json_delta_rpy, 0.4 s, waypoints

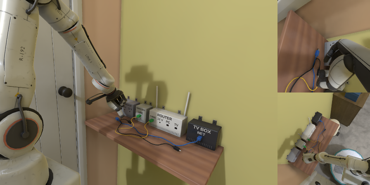R 619 17 879, 35 -39 -85, 73 69 -1, 17, tips 24 39 155, 24 92 156, 9 62 105, -14 57 93, -30 55 84. Base. Camera -111 -432 1228, 88 41 -23, 44 -90 5

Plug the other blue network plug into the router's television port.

{"arm": {"position": {"x": 3.7, "y": 5.3, "z": 1.3}, "rotation": {"roll": 10.5, "pitch": 0.9, "yaw": -12.6}, "grip": 0.07, "thumb": {"thumb_x": 0.9, "thumb_y": 7.7, "thumb_z": -2.9}, "index": {"index_x": 1.1, "index_y": -9.1, "index_z": -2.9}, "middle": {"middle_x": 0.0, "middle_y": -0.1, "middle_z": -2.3}, "ring": {"ring_x": 0.0, "ring_y": -0.1, "ring_z": -2.3}, "little": {"little_x": -0.2, "little_y": 0.7, "little_z": -2.0}}, "base": {"forward": 0.1, "left": 0.0, "turn_left": 0.0}}
